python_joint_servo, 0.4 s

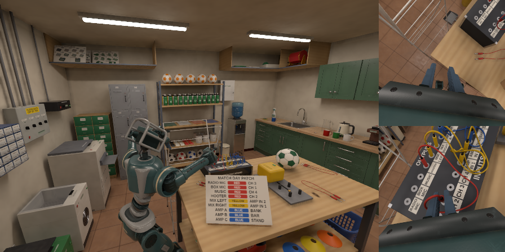R joints 107 16 -119 66 -99 47 -123, 707 -112 156, 65 3 -76, 4 -100 0, 12. L joints 134 57 -98 122 -77 89 -120, 403 205 315, 43 -4 -90, -9 -100 0, 30. Torso joints 389. Base. Camera -487 -903 862, 71 67 -23, 68 -73 -1
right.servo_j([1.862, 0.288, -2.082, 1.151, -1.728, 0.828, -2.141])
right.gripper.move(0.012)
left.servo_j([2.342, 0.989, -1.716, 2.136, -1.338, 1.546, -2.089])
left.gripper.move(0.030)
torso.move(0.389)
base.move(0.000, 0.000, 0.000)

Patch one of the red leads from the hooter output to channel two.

right.servo_j([1.847, 0.288, -2.090, 1.154, -1.744, 0.815, -2.124])
right.gripper.move(0.001)
